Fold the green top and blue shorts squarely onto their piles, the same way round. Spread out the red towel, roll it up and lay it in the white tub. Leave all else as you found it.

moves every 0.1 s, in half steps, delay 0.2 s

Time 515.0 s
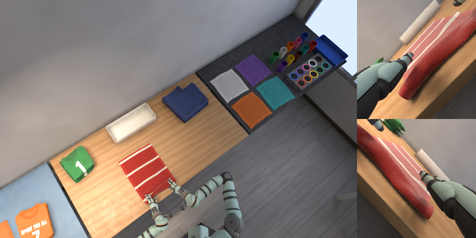C567 R520969311477595523438468571025t546587562i522620581m504629586e607941325 L481969283485596526552529420025t546413563i523379582m503371586e446939201

R500518500507502504500 L501516489509504509500
R500514500 L502512496
R500510500 L500512500
R501510498 L500512500
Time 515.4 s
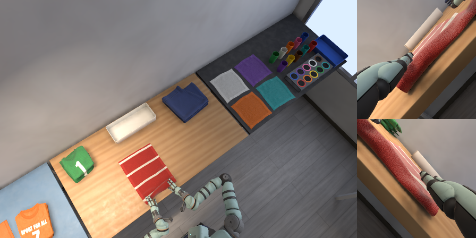C567 R519973312475593529440462570025t546587562i522620581m504629586e607945324 L481973282480592533548538421025t546413563i523379582m503371586e446943198

R501512498 L503510499
R501512498 L503510499
R501510498 L500510500
R500508500 L500510500
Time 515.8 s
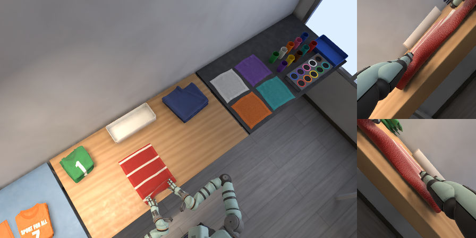C567 R519977312475593529440462570025t546587562i522620581m504629586e608948323 L481976282480592533548538421025t546413563i523379582m503371586e447945197

R500504500
R501500498 L501500498
hold
hold
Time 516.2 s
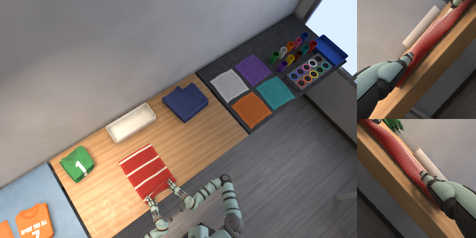C567 R519978312475593529440462570025t546587562i522620581m504629586e608949323 L480978282480592533548538421025t546413563i523379581m503371586e447946197

hold
R498496504 L497496505
R495496509 L495496511i500500499
R492496512 L492498512
R492496512 L492498512i500500499
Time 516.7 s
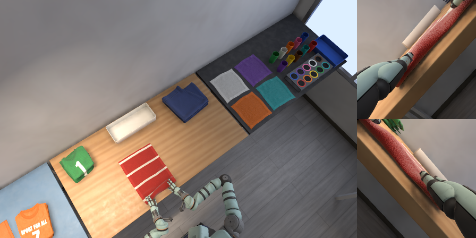C567 R519978312475593529440462570025t546587562i522620581m504629586e608949323 L480978283480592532548538421025t546413563i523379581m503371586e447946197

R493498510e496490503 L492496512
R493498510 L492496512
R493496510 L492496512i500500501
R493496510 L492496512
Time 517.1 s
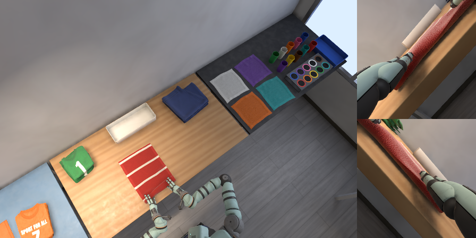C567 R517978315475593529440462570025t546587562i522620581m504629585e607947323 L478978286480593532548538421025t546413563i523380581m503371586e447945198

R493496510 L492496512e500492509
R493498510 L494496512
R493498510 L492496512
R493496510502500501500 L492496512i500500499
